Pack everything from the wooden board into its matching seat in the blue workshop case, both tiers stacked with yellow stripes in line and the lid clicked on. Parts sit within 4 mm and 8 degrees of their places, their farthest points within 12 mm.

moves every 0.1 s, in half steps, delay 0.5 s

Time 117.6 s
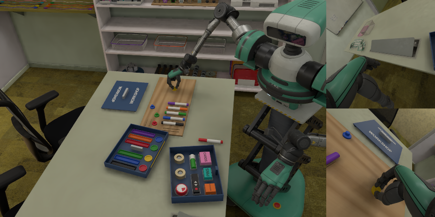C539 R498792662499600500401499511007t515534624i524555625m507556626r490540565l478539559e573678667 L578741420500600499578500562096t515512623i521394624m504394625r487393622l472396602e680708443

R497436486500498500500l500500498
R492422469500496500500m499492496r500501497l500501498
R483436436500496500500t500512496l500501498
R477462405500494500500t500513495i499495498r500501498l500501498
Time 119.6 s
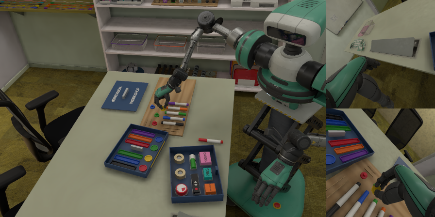C539 R480776587499600501400499497005t516536624i524554625m506556626r489542556l478542551e546697654 L578741420500600499578500562096t515512623i521394624m504394625r487393622l472396602e680708443

R475500381500494502500
R475500383498492502500
R475500383498492502500
R473500383498494502500
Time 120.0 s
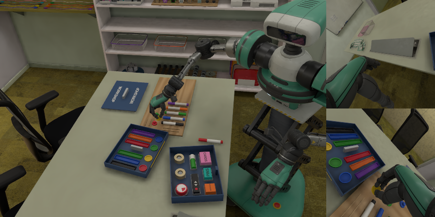C539 R474775566499600500400499494005t516536624i524554625m506556626r489542556l478542551e542729639 L577741420500600499578500562096t515512623i521394624m504394625r487393622l472396602e680708443

R474506387500494502500e483496389
R475516393e490488394
R480528420498496502500
R489536453
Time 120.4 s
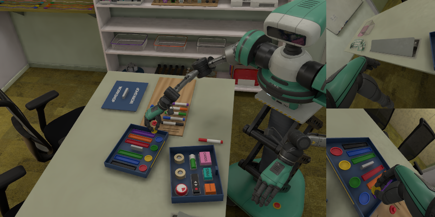C539 R469775542500600501401500489005t516535624i524554625m507556626r490543556l478542551e537738615 L578741420500600499578500562096t515512623i521394624m504394625r487393622l472396602e680708443

R493532485
R498516498
hold
hold
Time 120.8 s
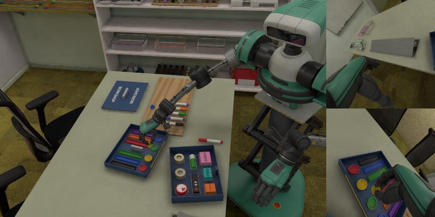C539 R463777519500600501401500485005t516535624i524554625m507556626r490543556l478542551e535737593 L578741420500600499578500562096t515512623i521394624m504394625r487393622l472396602e680708443

hold
R500500500
R500504500
R500514500
